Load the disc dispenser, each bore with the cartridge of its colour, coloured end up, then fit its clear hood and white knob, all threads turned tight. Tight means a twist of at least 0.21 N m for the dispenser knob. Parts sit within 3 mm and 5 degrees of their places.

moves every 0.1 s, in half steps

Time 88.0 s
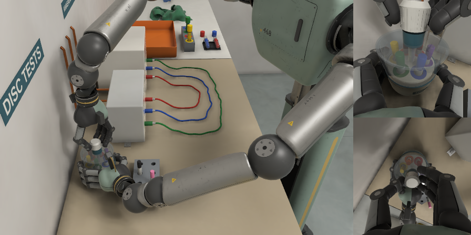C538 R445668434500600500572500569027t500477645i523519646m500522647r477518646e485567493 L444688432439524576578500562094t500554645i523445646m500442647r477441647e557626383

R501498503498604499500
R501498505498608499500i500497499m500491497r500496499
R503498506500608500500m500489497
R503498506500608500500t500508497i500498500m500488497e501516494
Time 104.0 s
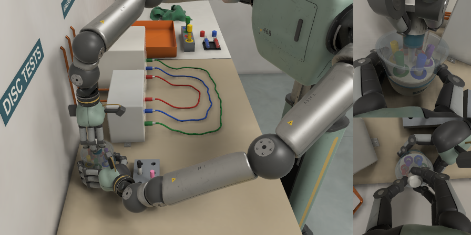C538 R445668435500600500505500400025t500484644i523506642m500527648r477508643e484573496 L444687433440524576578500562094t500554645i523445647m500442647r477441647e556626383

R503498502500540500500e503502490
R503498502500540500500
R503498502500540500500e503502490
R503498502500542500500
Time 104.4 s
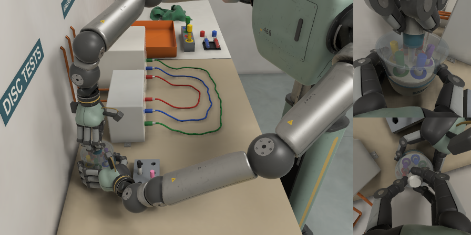C538 R445668435500600499475499403025t500484644i523506642m500527648r477508643e483573496 L444687433440524576578500562094t500554645i523445647m500442647r477441647e556626383

R503498502502540501500
R504498505502530501500
R503498502500520500500
R502498504500516500500t500519491r500501500e506498490 Li500512501r500511501
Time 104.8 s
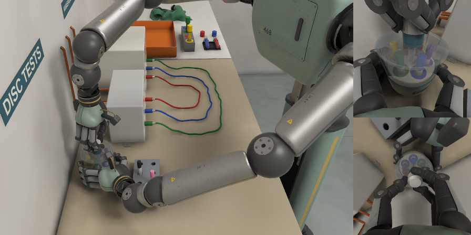C538 R446668435500600499457499410025t500484644i523506642m500527648r477507643e483574496 L444688433440524576579500562094t500554645i523445647m500442647r477441647e556625384

R503498502500494500500e503502490 L503498502500500500500
hold
hold
hold
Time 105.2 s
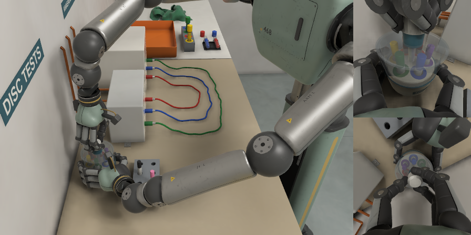C538 R446668435500600499461499408025t500484644i523506642m500527648r477508643e483573497 L444688433440524577579499562094t500554645i523445647m500442647r477441647e556625384

R502498501
Rt500510496m500485496 Lt500489501i500506501m500506501r500505501
Rt500501500m500499500 Lt500501500i500501500m500501500r500500501
Rt500499500i500501500m500501500 Li500499500m500499500r500499500
Rr500501500
Rt500500499i500502500m500501500r500502500 Lt500499500i500499500m500499500r500499500
Rt500500499i500503500r500502500 Lt500501500i500499500m500499500r500499500
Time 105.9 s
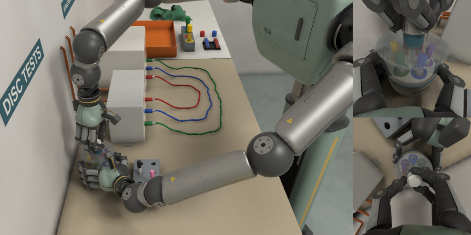C538 R446668435500600499460499408030t500481644i523507642m500528648r477509643e483573496 L444688433440524576579499562098t500557645i523443647m500441647r477439647e556625384

Rt500496499i500508501m500504499r500506500 Lt500505500i500495500m500495500r500495500
Rt500490500i500518503m500506499r500513502 Lt500510500i500493500m500493500r500494500
Rt500487500i500523504m500505499r500515503 L502496501t500510500i500494500m500495500
Rt500492501i500517503m500501499r500512503 Lt500505500m500499500
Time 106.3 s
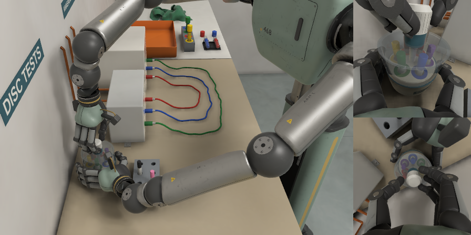C538 R446668435500600499460499408044t500472644i523526645m500533647r477522645e483573496 L444688433440524576579499562114t500566645i523437647m500434647r477433647e556625384

Ri500506502m500498500r500507502 Lr500501500
Rm500497500r500504501 Lr500502500
R502490501t500496500i500503500m500502499r500507500 L506494497498498499500t500503500i500496500m500498500r500499500
R501474498t500492500i500507500m500507499r500510500e509480484 L513490489498492496500t500507500i500493500m500494500r500494500
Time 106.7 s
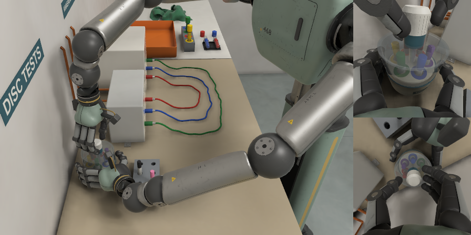C538 R445667435500600499460499408047t500468645i523530646m500533647r477530646e483573496 L445687432439525575578499563116t500568645i523433647m500434647r477433647e557625383

R500452496t500491500i500509500m500508500r500510500e510458487 L521484480494486494500t500509500i500491500m500492500r500492499
R504430498m500505500e510448490 L532474472492482491500m500494500
R506420501m500501500e511448493 L536464465489478487500
R503418502e515446490 L534458464489474487500
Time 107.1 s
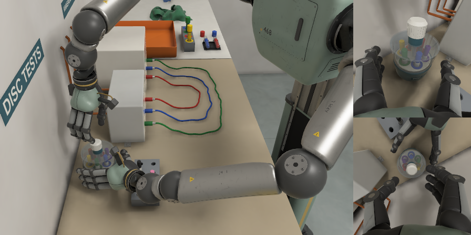C538 R445652434500600499460499408060t500461645i523538647m500538646r477537646e485562496 L450681425431535563567498574126t500576645i523426647m500426647r477427646e567623368

R502432504e515456490 L534458469489474487500r500499500
R503450502 L529458473488476489500
R503472502 L522464478490482490500
L515476486493488492500
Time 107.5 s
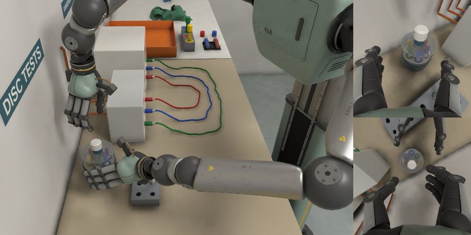C538 R445643434500600499460499408060t500461645i523538647m500538646r477538646e487554496 L456674419426546549555499584126t500576645i523426647m500426647r477426646e577618358

R501496503 L508484491496492495500
L504492498
hold
hold
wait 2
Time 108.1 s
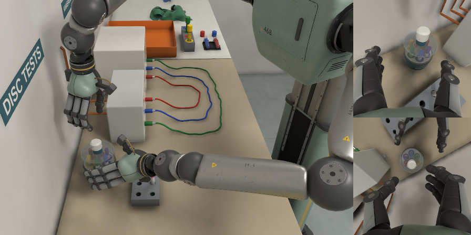C538 R445643434500600500460500408060t500461645i523538647m500538646r477538646e487554496 L456672418425547547553499585126t500576645i523426647m500426647r477426646e578617357

hold
L500500504
L499500506
hold
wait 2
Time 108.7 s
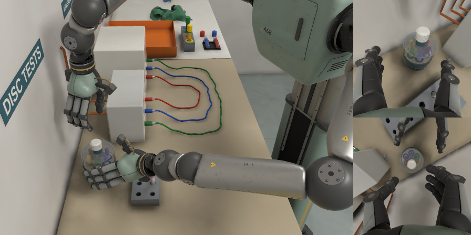C538 R445643434500600500460500408060t500461645i523538647m500538646r477538646e487554496 L456672418425547547553499585126t500576645i523426647m500426647r477426646e577617357

R502518504t500504500i500497500m500497500r500497500 L495508509502506504500
R502538504t500505500i500495500m500495500r500495500 L488520516505512507500
R502554504t500505500m500495500 L481534526507518511500
R501560503t500505500i500495500m500495500r500495500 L473540531511522513500t500498500i500502500m500502500r500502500
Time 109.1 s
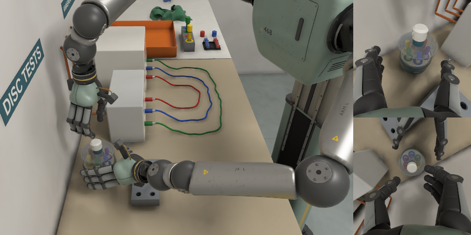C538 R445652434500600500460500408051t500465645i523534647m500534646r477534647e486558495 L453678422428540556561499579126t500576645i523426647m500426647r477426646e574620361

R501560503t500501500i500499500m500499500r500499500 L474540534511524513500t500495500i500505500m500505500r500505500
R501554503t500507499i500497500m500497500r500497500 L475530532509520512500r500505500
R504546505t500501500i500499500m500499500r500499500 L476524530509518512500t500496500i500504500m500504500r500505500
R504534505t500503500i500498500m500498500r500498500 L477520528508516509500t500497500i500504500m500504500r500505500
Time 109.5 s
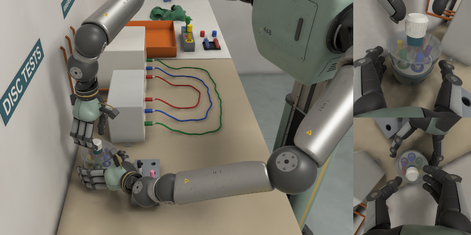C538 R445664434500600500460500408046t500468645i523531647m500532647r477531647e484566495 L447685429434529570573499569120t500570645i523432647m500432647r477433647e565625373

R504528505t500510498i500494499m500494499r500494499 L479516525507514508500t500497500i500504500m500504500r500505500
R501526505t500503500i500497500m500497500r500497500 L484510521505512507500t500497500i500504500m500504500r500504500
R502516504t500504500i500495500m500495500r500495500 L493504512t500497500i500504500m500504500r500504500
Rt500503501i500493501m500494501r500493501 Lt500497500i500504500r500504500
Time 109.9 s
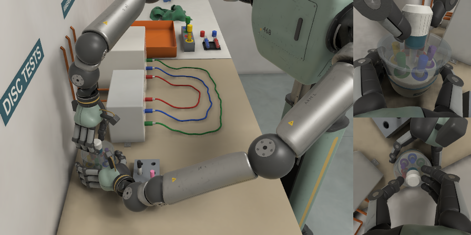C538 R445668435500600499460499408036t500473644i523527646m500527646r477526646e484569495 L444688433438524575577500564111t500566646i523438647m500438647r477439647e557626383

Ri500494500m500491500r500496500 Lt500497499i500503499m500503499r500504499
Rt500504500i500495500m500495500r500495500 L504496500500500500500t500497499i500503499m500503499r500504499
Rt500505500i500495500m500501500r500495500 Lt500497500i500504500m500504500r500505500
Rt500505498i500497499m500496498r500497499 L502498501t500496500i500505500m500505500r500506500
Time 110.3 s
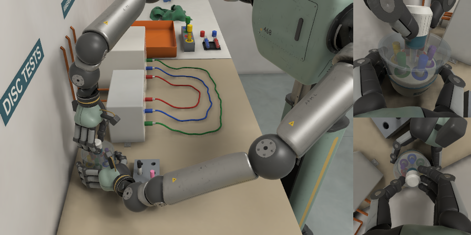C538 R445668435500600500460499408029t500478645i523520647m500525647r477520647e484569495 L444687432438524575577500564103t500563645i523442647m500442647r477443646e557626383

Rt500513495i500494498m500491497r500494498 Lt500496500i500505500m500505500r500502501
Rt500519492i500491497m500486496r500491497 Lt500495500i500505500m500505500
Rm500486496 Lt500498500i500505500m500501500
Ri500494498m500484496r500494498 Lt500501500i500505500r500501500
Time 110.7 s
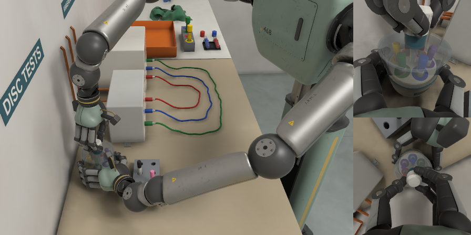C538 R445668435500600499460499408025t500482643i523512644m500525647r477512644e484569495 L444687432438524575577500564098t500560645i523447646m500444646r477443647e557626383

Rt500515494m500482495r500497499 Lt500498500i500501500m500502500
Rt500513496i500498500m500483496r500500501 Lt500486501i500506501m500508501r500507501
Rt500511496i500500501m500484496 Lt500475501i500511501m500514501r500512501
Rr500502501 Lt500471500i500515501m500517501r500516501
R502498504500502500500t500519492i500496498m500480494r500497498 Li500515500
R504498505500506500500t500522490i500493497m500478493r500494498 Lt500472499i500517500m500518501r500517501
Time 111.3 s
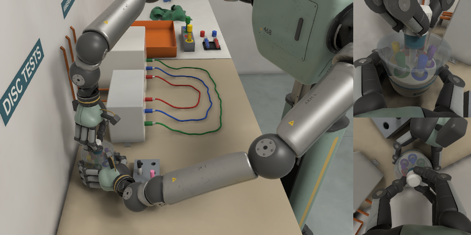C538 R445668435500600499459499409025t500482644i523511644m500525647r477510643e484569495 L444687433438524575577500564094t500557645i523448647m500445647r477444647e557626384

R504498505500510500500t500523490i500492497m500477493r500494498 Lm500518500
R504498505500512500500t500522489m500475492 Li500516500
R502498504500516500500m500474491r500498499
R502498504500520500500m500473491
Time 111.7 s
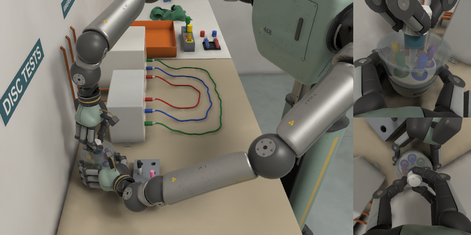C538 R446668435500600499450499413025t500483643i523509644m500526648r477505642e483569496 L444687433439524575577500563094t500557645i523448647m500445647r477444647e557626384

R503498502500522500500
R503498502501526498500
R503498502501522498500
R503498502499492502500 L503498502500500500500
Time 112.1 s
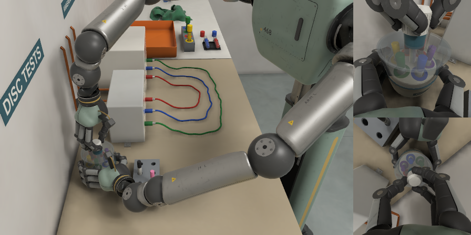C538 R446668435500600499439499421025t500484643i523508644m500526648r477505642e483571496 L444687433439524575578500563094t500557645i523448647m500445647r477444647e557626384

hold
hold
hold
hold
R502498501501510498500
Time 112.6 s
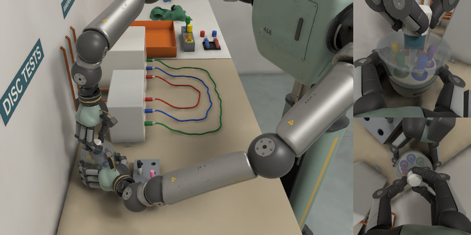C538 R446668435499600498445498417025t500484643i523509644m500526648r477505642e483570497 L444687433439524575578500563094t500557645i523448647m500445647r477444647e557626384

R502498501501520498500
R503498502500522500500
R503498502500518500500
R501498503500512500500t500521490i500497498m500472490
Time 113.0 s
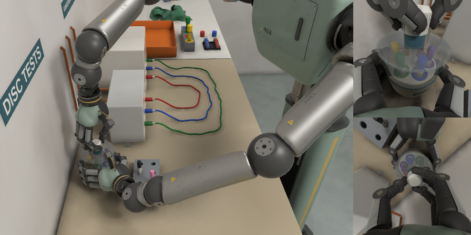C538 R446668435499600498434498425025t500484643i523508644m500526648r477505642e483571497 L444687433439524576578500563094t500557645i523448647m500445647r477444647e556626384

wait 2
Rt500516493i500498499m500479493 Lt500479500i500512500m500514500r500513500
Rt500505498i500499500m500492498 Lt500493500i500504500m500505500r500504500
Rt500499500i500501500m500500501 Lt500501500i500499500m500499500r500499500
Rm500501500r500501500
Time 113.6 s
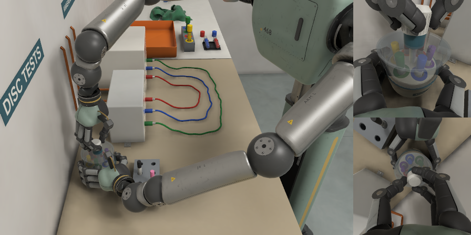C538 R446668435499600499433498426028t500482644i523508643m500528648r477505642e483571497 L444687433439524576578500562097t500558645i523446647m500443646r477443646e556626384

Ri500502500r500502500
Rt500500499m500501499 Lt500500501i500499500m500500501r500500501
Rt500498500i500505501m500502500r500504501 Lt500503500i500498500m500498500r500498500
Rt500493500i500514502m500505499r500511502 Lt500507500i500492500m500494500r500493500
Rt500488501i500520503m500505499r500517504 Lt500507500i500490500m500493500r500492500
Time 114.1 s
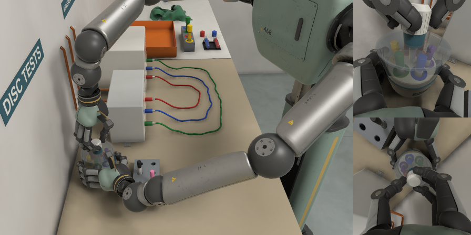C538 R446668435499600499432498426034t500479644i523513644m500530648r477510643e483571497 L444688433439524575578500563103t500561645i523442647m500440647r477440647e557626384

Rt500489501i500522502m500502499r500516503 Li500493500m500495500r500495500
Rt500494501i500512502m500499500 L502496501t500502500r500499500
Rt500498501i500502501m500497500r500506502 Lr500501500
R504496500t500497500i500500501m500500499r500506501 L504496500
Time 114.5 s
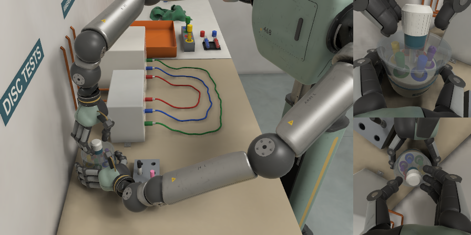C538 R445668435499600499432498426044t500470645i523531647m500531647r477526646e483571497 L444688433439524575578500563112t500566645i523436647m500436647r477435647e557626384

R503482499t500494500i500503500m500505500r500509501 L510492494498496499500t500504500i500496500m500496500r500497500
R500464496t500491500i500508500m500509500r500511500 L518486485496490495500t500507500i500493500m500493500r500493500
R500440496m500506500e509464489 L527478474492482491500t500506501i500493500m500493500r500493500
R503422499e511448488 L534470469491478488500t500506500i500494500m500495500r500495500
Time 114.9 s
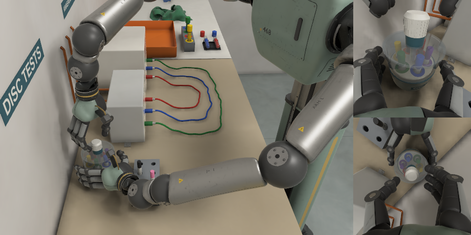C538 R445661434499600498432498426057t500463645i523536647m500538647r477536647e484567496 L446685429434529570573499569125t500572645i523429647m500429647r477428647e563626375

R505416503e513444489 L538462466489476487500i500497500m500497500
R505422503e516446488 L537458468487476486500r500499500
R503442502e515460490 L530456471489476487500
R501460503 L526460475490478490500
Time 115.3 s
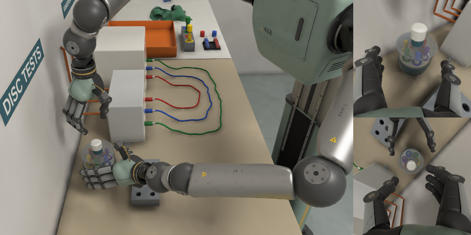C538 R445645434499600499432498426060t500461645i523538647m500538647r477538647e486555497 L454677422427541554559499581126t500576645i523426647m500426647r477426647e575621361

L518470480492484491500
R502494504 L511478488494490494500
R502500504 L506488494497494498500
hold
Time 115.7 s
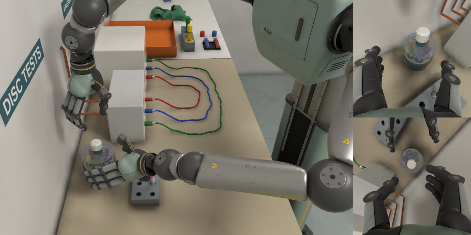C538 R445643434499600499432499426060t500461645i523538647m500538647r477538647e486554497 L456672418424547546552500586126t500576645i523426647m500426647r477426647e579619357

hold
L502498504
hold
hold
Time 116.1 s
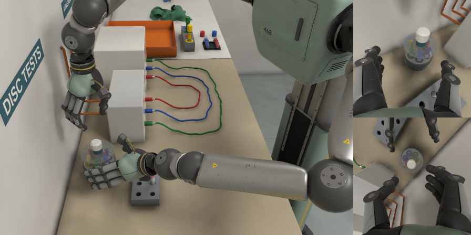C538 R445643434499600499432499426060t500461645i523538647m500538647r477538647e486554497 L456672418424547545551500586126t500576645i523426647m500426647r477426647e579619357

hold
hold
hold
hold
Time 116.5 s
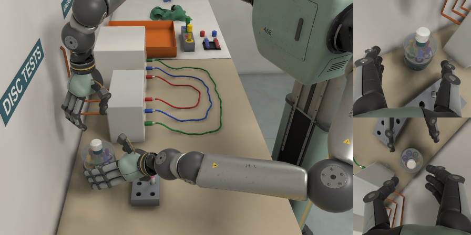C538 R445643434499600499432499426060t500461645i523538647m500538647r477538647e486554497 L456672418424547545551500586126t500576645i523426647m500426647r477426647e579619357

done
